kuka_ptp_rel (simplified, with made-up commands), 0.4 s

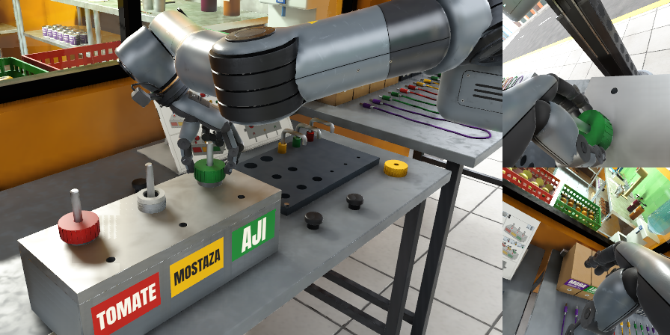R joints 12 79 31 132 74 -113 57, 433 -396 466, -1 0 -100, 90 -43 -1, 96, tips 17 -13 122, 29 106 123, 6 107 125, -18 107 121. L joints 44 70 -46 100 117 -98 -103, 462 273 156, -1 -3 -100, 77 63 -3, 48, tips 17 -13 124, 26 -78 125, 6 -77 125, -13 -42 57. Torso joints 692. Base. Camera -67 907 543, 51 -74 -43, -82 -58 3

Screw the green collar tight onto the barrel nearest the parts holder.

R: PTP_REL {A1 0.26, A2 0.29, A3 -0.23, A4 -0.17, A5 0.18, A6 0.06, A7 0.11}
L: PTP_REL {A1 3.60, A2 -2.76, A3 -3.40, A4 -1.13, A5 -2.54, A6 -6.42, A7 -9.31}
L: GRIP(33.5)
SET_torso({t1 -1.0})
